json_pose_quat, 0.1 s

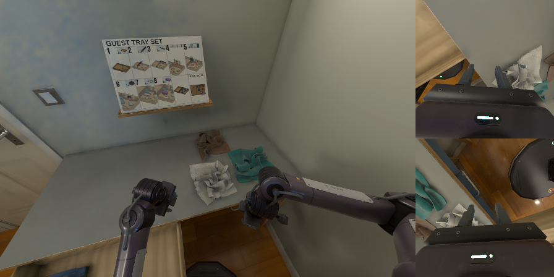R 345 -158 899, 22 2 -98, -93 30 -21, 49. L 383 154 907, 23 -11 -97, 92 -29 25, 49. Base. Head 0 43. Camera 135 -3 1516, 73 0 -68, 0 -100 0
{"right": {"position": [0.345, -0.158, 0.899], "rotation": [0.095, -0.587, 0.802, -0.059], "gripper": 0.049}, "left": {"position": [0.383, 0.154, 0.907], "rotation": [0.113, 0.801, 0.585, 0.061], "gripper": 0.049}, "base": [0.000, 0.000, 0.000], "head": [0.001, 0.750]}

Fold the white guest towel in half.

{"right": {"position": [0.362, -0.126, 0.895], "rotation": [0.072, -0.553, 0.829, -0.051]}, "left": {"position": [0.412, 0.156, 0.906], "rotation": [0.102, 0.825, 0.554, 0.053]}}
